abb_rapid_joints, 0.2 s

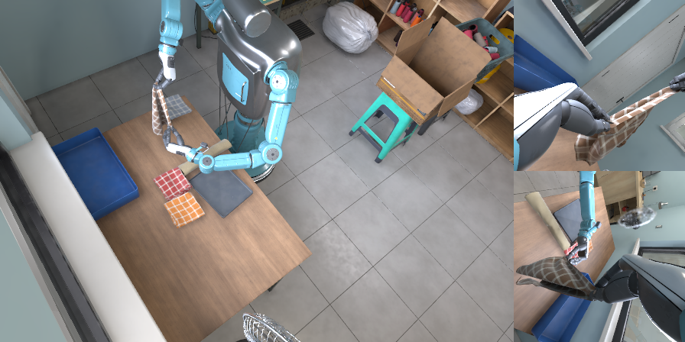R joints 159 15 -131 106 -63 30 160, 518 -26 369, 56 -24 -79, 14 97 -19, 0, tips 16 42 125, 17 54 126, 4 49 124. L joints 39 33 -40 83 141 -42 -3, 533 67 185, -28 -96 10, -96 28 0, 0, tips 15 -38 126, 23 -49 125, 5 -50 126. Torso joints 255. Base. Camera 932 908 1505, -39 -31 -87, -78 61 13
T_ROB_R: MoveAbsJ [159.0,14.6,-130.6,105.9,-62.8,30.4,159.6], vmax, fine, tool0;
T_ROB_R: g_MoveTo 0.0;
T_ROB_R: Set_thumb [15.6,42.4,125.2];
T_ROB_R: Set_index [16.7,54.4,126.4];
T_ROB_R: Set_middle [4.3,48.8,124.4];
T_ROB_L: MoveAbsJ [39.5,33.3,-39.8,82.7,141.3,-42.0,-2.9], vmax, fine, tool0;
T_ROB_L: g_MoveTo 0.0;
T_ROB_L: Set_thumb [15.0,-37.9,125.6];
T_ROB_L: Set_index [23.0,-49.1,125.3];
T_ROB_L: Set_middle [4.7,-50.1,125.9];
Set_torso [255.4];
Set_base [0.0,0.0,0.0];

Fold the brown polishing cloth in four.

T_ROB_R: MoveAbsJ [159.1,14.7,-130.5,105.9,-62.7,30.6,159.4], vmax, fine, tool0;
T_ROB_R: Set_thumb [17.4,64.7,115.5];
T_ROB_R: Set_index [19.3,36.1,119.1];
T_ROB_R: Set_middle [4.8,43.2,121.4];
T_ROB_L: MoveAbsJ [39.6,33.5,-39.8,82.5,141.2,-42.2,-2.9], vmax, fine, tool0;
T_ROB_L: Set_thumb [16.5,-57.4,118.1];
T_ROB_L: Set_index [19.5,-39.1,120.8];
T_ROB_L: Set_middle [4.7,-46.6,122.9];
